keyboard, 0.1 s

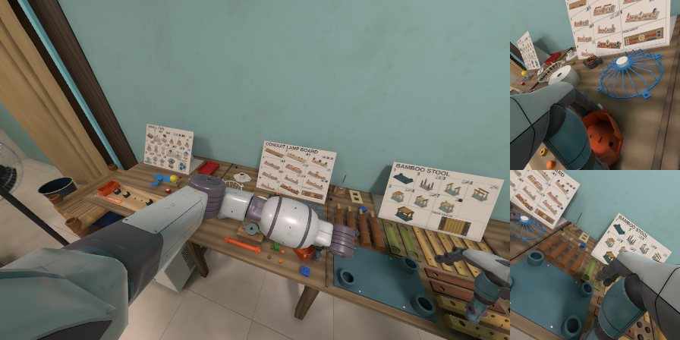R 553 530 186, 1 100 0, 34 0 94, 119, tips 21 -14 152, 30 130 154, 6 130 154. L 224 713 405, 1 100 0, 50 0 -86, 106, tips 21 5 153, 34 -121 155, 9 -121 154. Base. Camera 1550, 0 60 80, 100 0 0

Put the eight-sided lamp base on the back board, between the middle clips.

L> x5 thumb 0 -4 -1 index 0 3 1 middle 0 3 0
